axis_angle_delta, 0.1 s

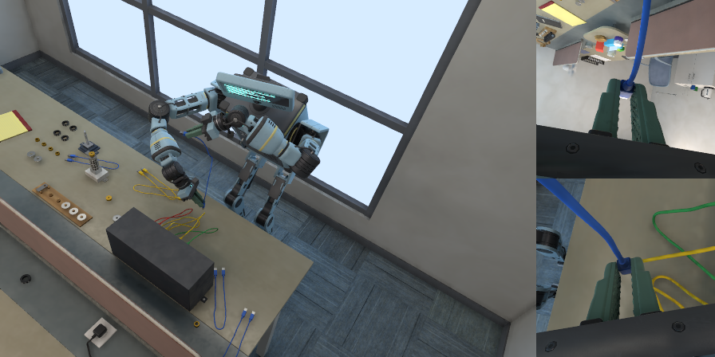R 506 -18 117, -21 61 -77, 93 36 3, 13. L 537 -51 540, 47 -72 -51, 84 55 0, 13. Base. Camera 1412 750 1568, -62 -31 -72, -56 82 12

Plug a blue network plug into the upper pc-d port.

right position: -0.7 -1.2 0.9; rotation: -0.75 -0.27 0.61 8.2; gripper: 0.0
left position: 0.9 1.2 -3.9; rotation: 0.12 0.14 0.98 6.1; gripper: 0.0
base: 0.0 0.0 0.0
